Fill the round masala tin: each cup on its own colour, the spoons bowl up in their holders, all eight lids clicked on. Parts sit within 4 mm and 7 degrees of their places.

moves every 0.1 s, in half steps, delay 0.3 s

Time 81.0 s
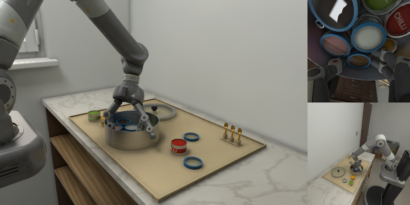C519 R474594448487591461597504478060t500457676i530538677m500540678r470611667e425462434

Rr500507494
Ri500501500
R500494500t500496500i500504500m500504500r500503497
R500462500r500502498
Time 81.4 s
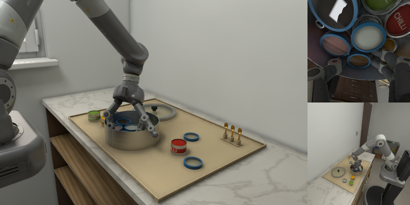C519 R474594448487591461597504478060t500457676i530540678m500541678r470621660e425462434

R500430503
R493426522503500500500i500502500
R486442547506500500500
R480468580510502496500
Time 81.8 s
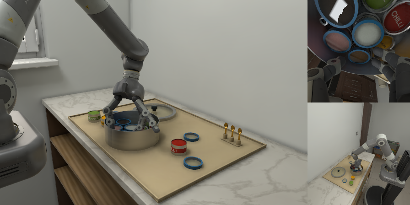C519 R474586448488591461597504478066t500454676i530543678m500544678r470624657e423459429

R473488605514502495500
R470496616516500494500
R471500618519502494500
R470502616520502493500
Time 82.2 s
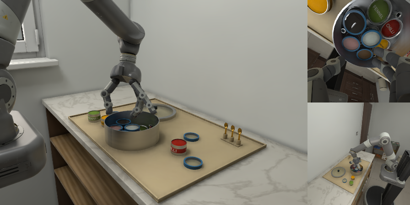C519 R471578462489594468597503477067t500454676i530544678m500544678r470624657e420456427

R472502615522500491500
R470510616523500493500
R470520613522502494500
R475540606520502493500
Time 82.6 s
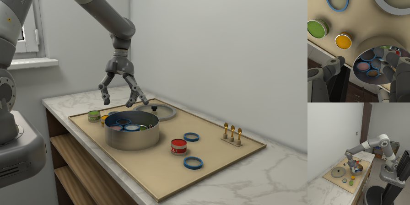C519 R463578491495598482597501477067t500454676i530544678m500544678r470624657e416461434

R475558595519500494500
R483570564513500496500
R493568534509502498500
R499544511
